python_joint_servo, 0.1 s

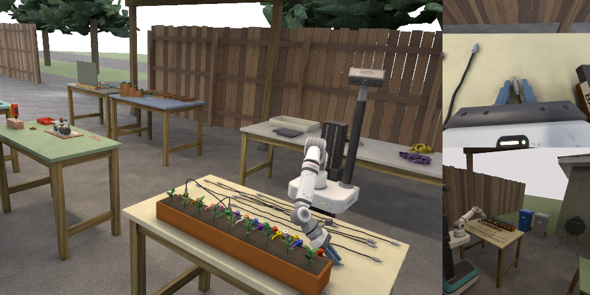R joints -20 60 72 61 59 60, 658 390 20, -14 75 -65, 98 19 0, 25. Torso joints 502. Base. Camera 1868 740 816, -74 -61 -29, -65 76 6
arm.servo_j([-0.341, 1.042, 1.250, 1.073, 1.025, 1.044])
arm.gripper.move(0.025)
torso.move(0.502)
base.move(0.000, 0.000, 0.000)

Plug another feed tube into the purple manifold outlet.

arm.servo_j([-0.341, 1.050, 1.248, 1.078, 1.022, 1.035])
